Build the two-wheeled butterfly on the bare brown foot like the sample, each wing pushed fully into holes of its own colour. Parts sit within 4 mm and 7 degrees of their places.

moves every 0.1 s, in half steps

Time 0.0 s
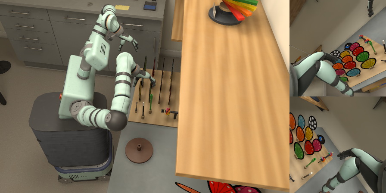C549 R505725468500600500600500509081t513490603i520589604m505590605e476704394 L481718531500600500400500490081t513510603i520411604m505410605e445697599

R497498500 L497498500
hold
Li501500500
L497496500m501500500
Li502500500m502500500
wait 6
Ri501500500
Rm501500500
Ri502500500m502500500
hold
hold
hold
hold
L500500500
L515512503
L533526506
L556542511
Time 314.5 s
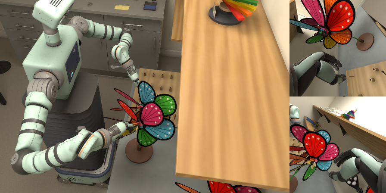C549 R487692372528590532575459552026t513520604i520559606m505558605e399703346 L497738480538592510454509588022t513478604i520443605m505443606e473720568

L496534508490466510500
L496534508489466512500
L496536508489466512500
L496536508490466510500
L495536509490466510500
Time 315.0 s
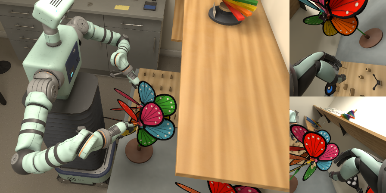C549 R487692372528590532575459552026t513520604i520559606m505558605e399703346 L497749482524597511427510567022t513478604i520443605m505443606e469729565

L496534508490466510500
L496534508490468510500
L496536508490466510500
L495538509490466510500
L496540511489466509500
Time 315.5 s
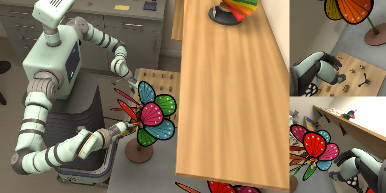C549 R487692372528590532575459552026t513520604i520559606m505558605e399703346 L495761484509599507407506536022t513478604i520443605m505443606e463738562

L498546510489468509500
L496558508490470510500
L495568507492474509500
L497570505494482505500e478518502
L498566504497490503500e488508505
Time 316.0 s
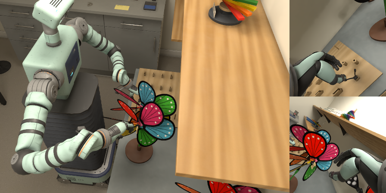C549 R487692372528590532575459552026t513520604i520559606m505558605e399703346 L495779485500600500401500513022t513478604i520443605m505443606e455746561

L498554504
L498536504
L498516501
L498502501
hold
hold
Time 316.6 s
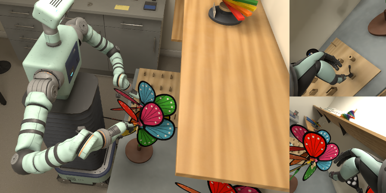C549 R487692372528590532575459552026t513520604i520559606m505558605e399703346 L495786485500600500401500512022t513478604i520443605m505443606e453747561

L498516501t500496500i500504500m500505500
L498536501
L498546501t500496500i500504500m500506499
L498548501t500496500i500504500m500506499
L498538501t500496500i500504500m500505500e500502497
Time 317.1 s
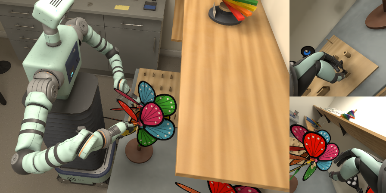C549 R487692372528590532575459552026t513520604i520559606m505558605e399703346 L495796485500600500401500512012t513473604i520448605m505450605e452749561

L497524503t500496500i500504500m500504500e503500497
L498510501t500496500i500505500m500505500
L498502501t500501500i500505500m500500499
Lt500498499i499501499m500502499
Lt500493497i499501498m500503498
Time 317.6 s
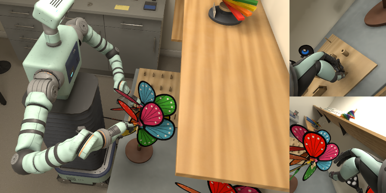C549 R487692372528590532575459552026t513520604i520559606m505558605e399703346 L495800485500600500401500512007t513471604i520452605m506452605e452749561

Lt501489496i499502498m499505498
Lt501491497i499503499
Lt501492498i499504499
hold
R495494504
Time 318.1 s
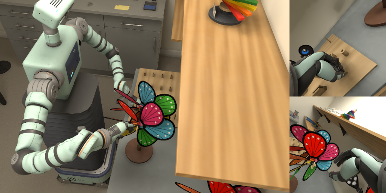C549 R487692372528590532575459552026t513520604i520559606m505558605e399703346 L495800485500600500401500512005t513469604i520451605m505452605e452749561

R485482504 L497492503
R470468504 L497484503
R451452507 L498478501
R440440508 L498472501502500499500
R437436508 L497464503
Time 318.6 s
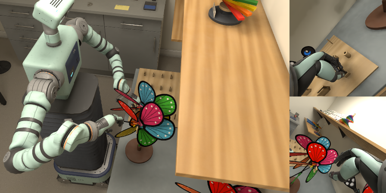C549 R476681372528590532575458551026t513520604i520559606m505558605e394699345 L495795485500600501401500512005t513470604i520451605m505453605e452749561

R441438510500500500500 L500458503
R454452507 L500454503e508492501
R468466505 L498452501e510492500
L500458500
R494492502 L498470501
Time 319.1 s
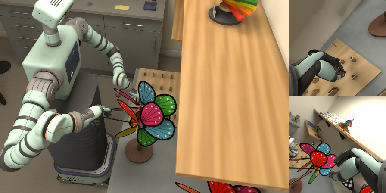C549 R468672373528590532575458551026t513520604i520559606m505558605e391696345 L495784485500600501401500512005t513470604i520451605m505453605e454747561

L498482501
hold
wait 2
Lt500492497
R498498504
L498498501
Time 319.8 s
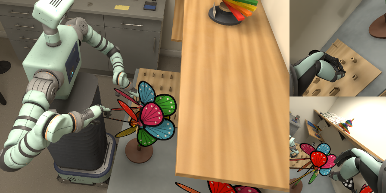C549 R468672373528590532575458551026t513520604i520559606m505558605e391696345 L495782485500600501401500512005t513470604i520451605m505453605e454747561

R498496504
L498498501
hold
hold
B500501500
B498505499
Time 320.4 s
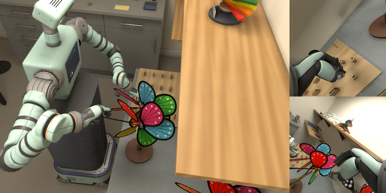C549 R468672374528590532575458551026t513520604i520559606m505558605e391696345 L495783485500600501401500512005t513470604i520451605m505453605e454747561

B494513496
B489522494
B485530491
B481538489
B478546487
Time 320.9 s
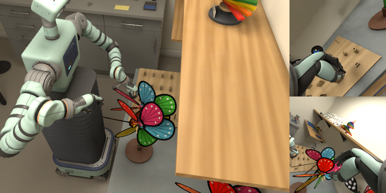C549 R458672388529590531577458549026t513520604i520559606m505558605e381695360 L488783499500600501401500516005t513470604i520451605m505453605e450747574

B475551485
Lt499492498 B473555484
B472558484
B472559483
B471560482
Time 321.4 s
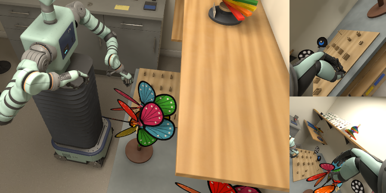C549 R440672417531590529580458544026t513520604i520559606m505558605e362696393 L477783526500600501402500522005t512470604i520452605m505453605e445747602

B472558483
B473555484
B475552485
B478546487
B481539489
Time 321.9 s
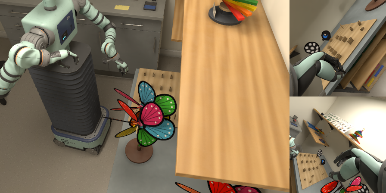C549 R426672443533590528582458540026t513520604i520559606m505558605e346696426 L469783549501600500404500527005t512470604i520452605m505453605e440747629

B484532491
B488523493
B493514496
B498506498
hold
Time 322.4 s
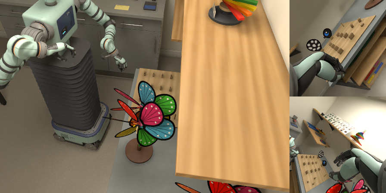C549 R420672454533590527583458538026t513520604i520559606m505558605e340696439 L466782559501600500404500529005t512470604i520452605m505453605e439747640

hold
hold
hold
hold
hold
